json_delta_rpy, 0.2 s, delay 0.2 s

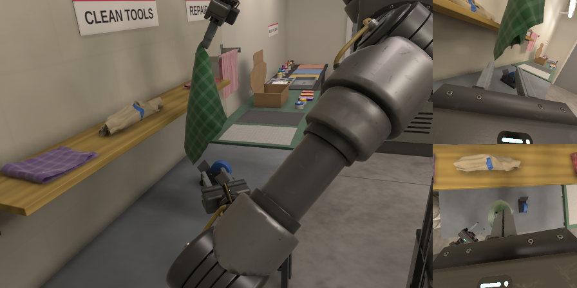R 509 -65 559, 53 -7 -84, 14 -98 17, 2. L 454 73 234, 63 -76 13, -77 -64 0, 42. Base. Camera 128 759 637, 38 -84 -38, -92 -38 -8

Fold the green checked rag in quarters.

{"right": {"position": {"x": -2.1, "y": 5.0, "z": 16.4}, "rotation": {"roll": 4.8, "pitch": -1.5, "yaw": -3.6}, "grip": 0.00}, "left": {"position": {"x": 2.8, "y": -3.6, "z": 4.0}, "rotation": {"roll": -1.6, "pitch": -1.3, "yaw": 0.1}}}
